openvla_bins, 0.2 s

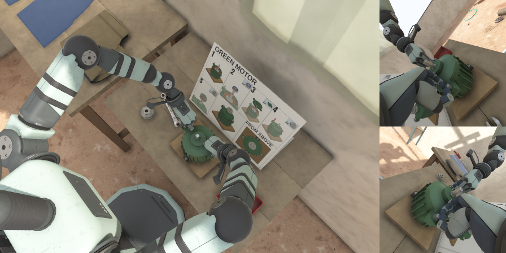R 81 92 1045, 5 30 95, -65 -72 26, 0, tips 12 37 88, 16 43 90, 6 37 54, -8 35 48. L -10 -6 1086, 12 38 92, -65 -67 36, 0, tips 19 -30 90, 15 -48 93, 5 -38 52, -9 -36 46. Base. Camera 1136, -8 -34 -94

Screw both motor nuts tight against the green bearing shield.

129 128 128 131 137 151 0 129 125 128 128 131 128 128 128 130 128 128 130 128 128 128 129 137 150 0 131 139 138 125 117 141 128 128 128 128 128 128 128 128 128
